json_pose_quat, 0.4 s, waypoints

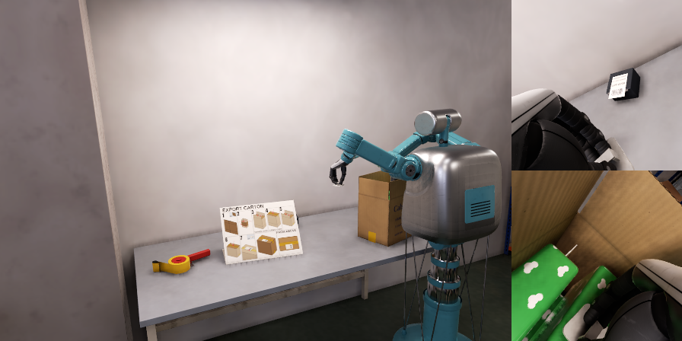R 402 -46 1021, -6 22 -97, 24 -94 -23, 21, tips 15 29 124, 21 61 125, 4 68 125. L 388 356 1136, -4 -2 -100, -89 -45 4, 7, tips 15 -35 124, 21 -58 125, 4 -57 125. Base. Camera -1163 1392 1607, 92 -33 -21, -35 -94 -5
{"right": {"position": [0.402, -0.046, 1.021], "rotation": [0.113, -0.986, -0.125, 0.014], "gripper": 0.021, "thumb": [0.015, 0.029, 0.124], "index": [0.021, 0.061, 0.125], "middle": [0.004, 0.068, 0.125]}, "left": {"position": [0.388, 0.356, 1.136], "rotation": [0.017, 0.850, -0.526, -0.011], "gripper": 0.007, "thumb": [0.015, -0.035, 0.124], "index": [0.021, -0.058, 0.125], "middle": [0.004, -0.057, 0.125]}, "base": [0.000, 0.000, 0.000]}

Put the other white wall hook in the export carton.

{"right": {"gripper": 0.035, "thumb": [0.015, 0.022, 0.124], "index": [0.021, 0.071, 0.126], "middle": [0.004, 0.072, 0.125]}, "left": {"gripper": 0.000, "thumb": [0.016, -0.045, 0.121], "index": [0.020, -0.052, 0.123], "middle": [0.004, -0.053, 0.124]}}
